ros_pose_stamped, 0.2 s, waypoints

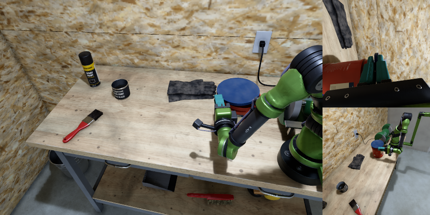R 322 -94 190, 19 -98 0, 6 2 100, 9. Camera 336 543 737, 23 -70 -68, -97 -24 -8
pose: {position: {x: 0.3220, y: -0.0944, z: 0.1901}, orientation: {x: 0.700, y: 0.089, z: 0.046, w: 0.707}}
gripper: {position: 0.0093}

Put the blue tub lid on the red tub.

pose: {position: {x: 0.3146, y: -0.1008, z: 0.1867}, orientation: {x: 0.693, y: 0.080, z: 0.044, w: 0.715}}
gripper: {position: 0.0000}
